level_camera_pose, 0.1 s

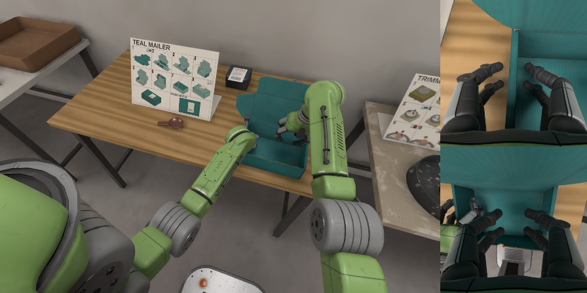R 251 584 482, -4 96 29, 96 12 -25, 36, tips 19 -26 147, 18 26 147, -18 26 147, -18 -26 147. L 103 688 557, 17 75 64, 96 3 -29, 35, tips 19 25 146, 18 -26 146, -18 -26 146, -18 26 147. Base. Camera 1500, 0 80 60, 100 0 0
R563646371496596529596512475036t500500500i500500500m500500500r500500500 L526672389517575564596503471035t500500500i500500500m500500500r500500500 B500500500

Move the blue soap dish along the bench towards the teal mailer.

L526663389517575564596504471035r500499500
